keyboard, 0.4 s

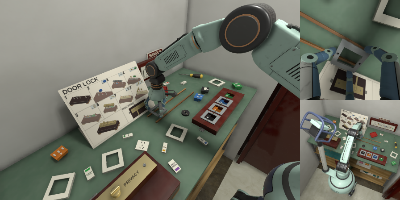R 11 501 575, 0 100 0, -71 0 -71, 81, tips 0 -46 146, 44 23 146, -43 23 147. Base. Camera 547, -4 60 80, 100 6 0

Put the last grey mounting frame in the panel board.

> d71 r24 w19 x15 middle 0 1 0
